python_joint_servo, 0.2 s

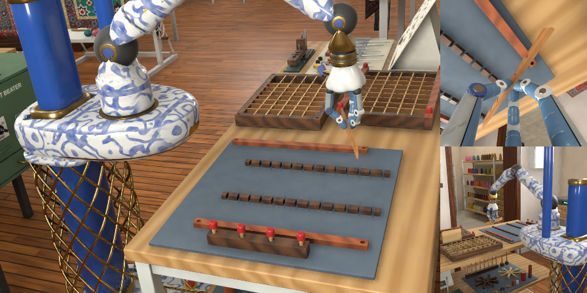R joints -10 48 -3 78 2 51 -14, 630 73 108, 6 -1 -100, 94 34 6, 0, tips 0 -11 146, 5 3 146, -6 3 146. Torso joints 579. Base. Camera 871 -1140 671, -39 81 -44, 92 38 -12
arm.servo_j([-0.170, 0.837, -0.060, 1.356, 0.039, 0.887, -0.237])
arm.gripper.move(0.000)
arm.move_thumb(0.000, -0.011, 0.146)
arm.move_index(0.005, 0.003, 0.146)
arm.move_middle(-0.006, 0.003, 0.146)
torso.move(0.579)
base.move(0.000, 0.000, 0.000)

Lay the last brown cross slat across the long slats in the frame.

arm.servo_j([-0.244, 0.776, -0.033, 1.475, 0.012, 0.836, -0.246])
arm.gripper.move(0.007)
arm.move_thumb(0.000, 0.004, 0.138)
arm.move_index(-0.014, -0.008, 0.132)
arm.move_middle(0.013, -0.007, 0.132)
